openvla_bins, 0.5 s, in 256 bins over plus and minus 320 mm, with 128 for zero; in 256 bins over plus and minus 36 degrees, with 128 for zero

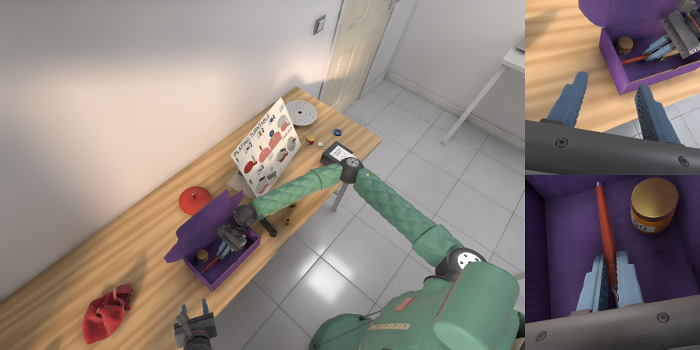R -171 328 1254, -50 81 29, -73 -58 37, 11. L -210 406 940, -25 -28 93, 96 -22 19, 51. Base. Camera 1249, 4 -56 -82

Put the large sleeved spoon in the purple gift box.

129 119 116 128 128 128 55 145 114 147 122 133 132 153 128 128 128
